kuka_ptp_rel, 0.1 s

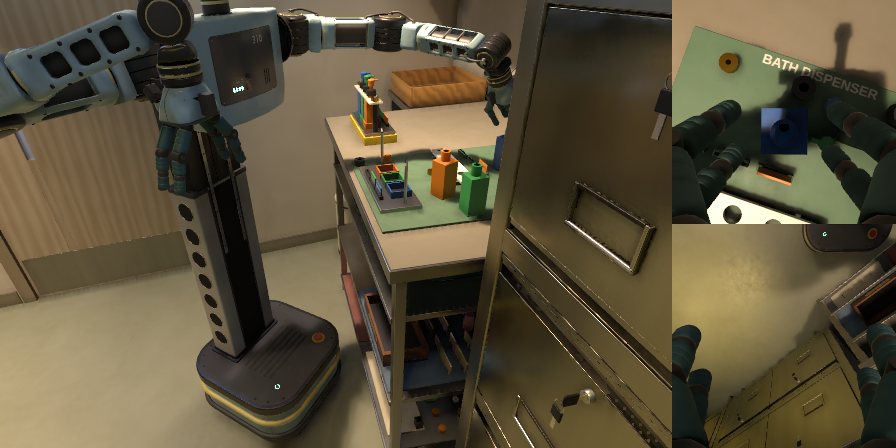R joints 103 95 -80 137 -73 107 134, 302 -329 1142, 0 0 -100, 0 100 0, 112, tips 19 -66 131, 19 66 131, -19 66 131, -19 -66 131. L joints 85 50 -91 63 -119 76 -14, 624 473 1017, 24 40 -88, 85 -53 0, 59, tips 18 37 131, 19 -37 131, -19 -38 131, -19 38 131. Torso joints 773. Base. Camera 822 -736 1402, -47 71 -52, 85 52 -6

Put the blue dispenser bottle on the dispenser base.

L: PTP_REL {A1 -1.48, A2 -0.69, A3 -0.28, A4 -1.17, A5 -0.32, A6 -1.69, A7 0.45}
L: GRIP(59.3)
